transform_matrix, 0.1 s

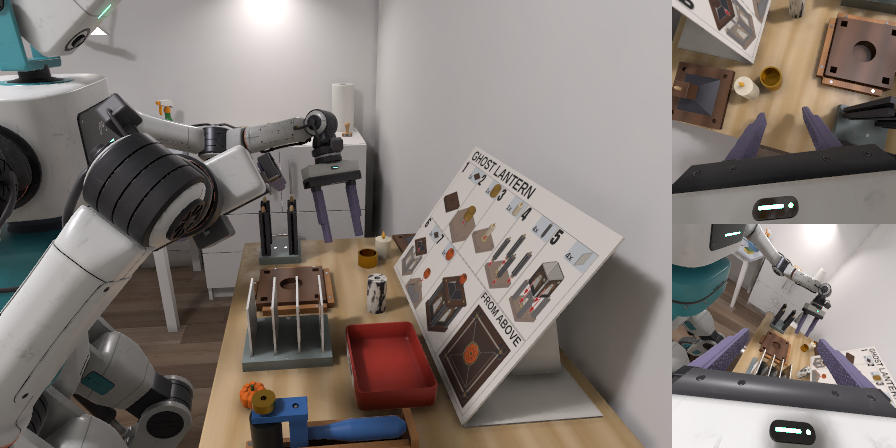R 338 -244 267, 18 90 -40, 91 0 41, 128. L 579 114 42, 10 -41 -91, -97 -24 0, 68. Camera 353 -786 469, 21 89 -40, 97 -23 0
right matrix: -0.371 0.911 0.180 0.338 0.437 0.001 0.899 -0.244 0.819 0.412 -0.399 0.267; gripper: 0.128
left matrix: 0.221 -0.970 0.103 0.579 -0.880 -0.244 -0.407 0.114 0.420 -0.001 -0.908 0.042; gripper: 0.068

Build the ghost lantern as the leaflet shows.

right matrix: -0.371 0.911 0.180 0.338 0.438 0.001 0.899 -0.244 0.819 0.412 -0.399 0.267
left matrix: 0.348 -0.923 0.162 0.581 -0.838 -0.384 -0.387 0.110 0.420 -0.001 -0.908 0.052
